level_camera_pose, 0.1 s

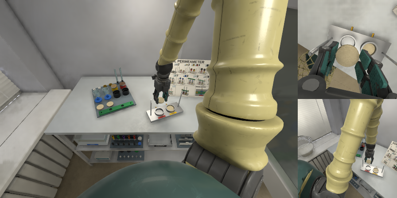R 75 538 536, -1 100 -1, 93 1 36, 50. Head -39 45. Camera 706, 0 71 70, 100 0 0
R519635384499600499593501536050 E500500

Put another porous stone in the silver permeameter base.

R519647384499600500593501536040 E501500
